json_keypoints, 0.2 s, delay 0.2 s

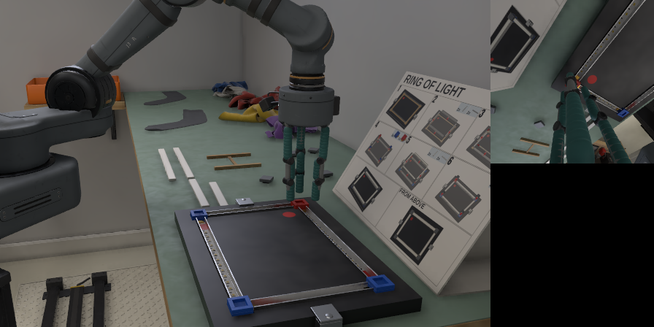R 387 -414 53, 0 1 -100, -84 -54 -1, 39. Base. Camera -425 -749 381, 83 47 -30, 50 -87 0
{"arm": {"points": [386.2, -414.4, 173.1, 411.7, -397.6, 53.4, 361.7, -429.7, 52.9]}, "base": [0.0, 0.0, 0.000]}

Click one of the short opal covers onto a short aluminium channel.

{"arm": {"points": [383.8, -361.5, 201.0, 404.4, -341.5, 81.2, 364.4, -379.9, 80.8]}, "base": [0.0, -0.1, 0.000]}
